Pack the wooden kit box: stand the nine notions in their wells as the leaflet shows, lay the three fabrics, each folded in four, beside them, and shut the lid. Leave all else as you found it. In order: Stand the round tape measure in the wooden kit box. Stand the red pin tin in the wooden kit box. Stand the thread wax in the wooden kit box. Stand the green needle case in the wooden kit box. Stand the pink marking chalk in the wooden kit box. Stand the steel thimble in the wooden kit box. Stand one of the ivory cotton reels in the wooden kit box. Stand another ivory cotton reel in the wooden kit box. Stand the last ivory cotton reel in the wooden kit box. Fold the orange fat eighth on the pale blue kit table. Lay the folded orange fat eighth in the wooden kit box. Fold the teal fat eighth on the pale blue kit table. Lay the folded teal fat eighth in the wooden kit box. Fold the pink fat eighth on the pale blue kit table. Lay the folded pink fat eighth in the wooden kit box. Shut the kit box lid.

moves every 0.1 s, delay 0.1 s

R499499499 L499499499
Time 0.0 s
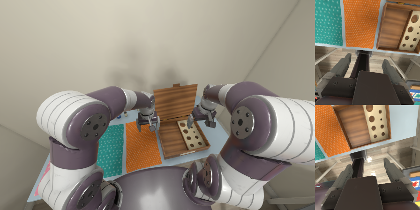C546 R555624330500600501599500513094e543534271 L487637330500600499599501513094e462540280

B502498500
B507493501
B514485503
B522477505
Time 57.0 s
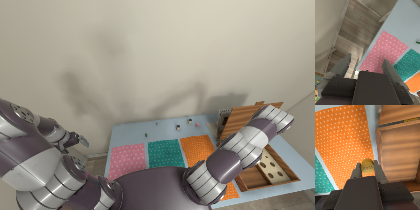C546 R628699320499600505599500514036e605579300 L388651306500600500589500546094e422542275

R549500474504500500500
R549500474504501500500
R547500476504501500500
R541500478504500500500
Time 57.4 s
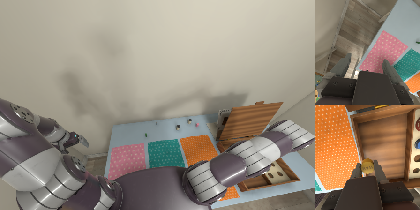C546 R651699309497599512599501513036e614586289 L388651306500600500589500546094e422542276

R533500482503500499500
R524500487502500499500
R513499493
R504499497501500499500
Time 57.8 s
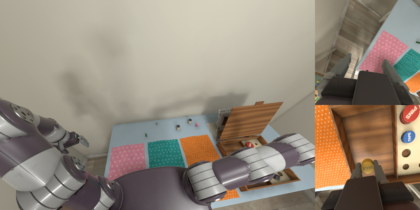C546 R661699304497599515599501514036e617592283 L387651306500600500589500546094e422542276

hold
hold
hold
hold
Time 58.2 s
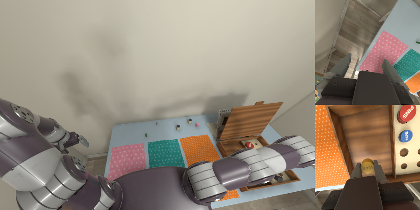C546 R662699303498599516599500514036e617592283 L388651306500600500589500546094e422542276

R498499500
hold
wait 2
B500497500
B500486500
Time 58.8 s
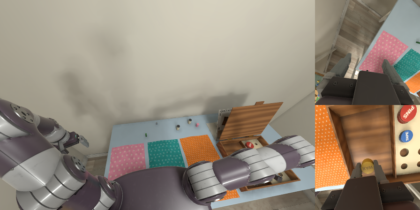C546 R662699303498599516599499514036e618592283 L388651306500600500589500546094e422542276

R499499500 B500472500
B500458500
B500448500
B500442500
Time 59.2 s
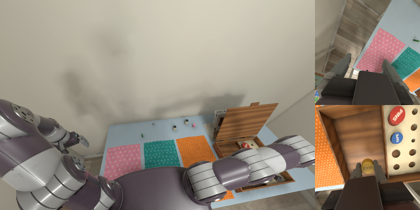C546 R662699303498599516599499514036e619592283 L389651306501600500589500546094e424542276

B500443501
B500448501
B500458500
B500470500
